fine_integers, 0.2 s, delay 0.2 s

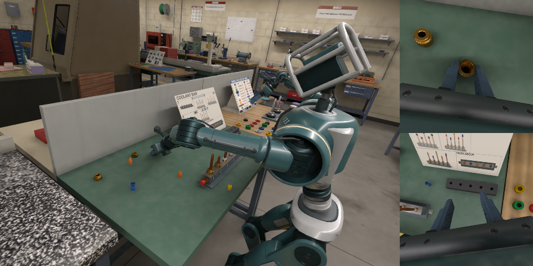R 400 -405 264, 58 21 -79, 35 -94 1, 50. L 684 129 16, 70 -12 -70, -18 -98 -1, 29. Base. Camera 16 833 586, 46 -78 -42, -83 -54 10
40024,-40458,26444,-28272,-5178,-9789,5008,68368,12916,1631,28294,-2630,11866,2872,0,0,0

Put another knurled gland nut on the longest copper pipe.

40016,-40440,26429,-28272,-5178,-9790,5008,68360,12910,3028,28301,-2628,11870,0,0,-1,0
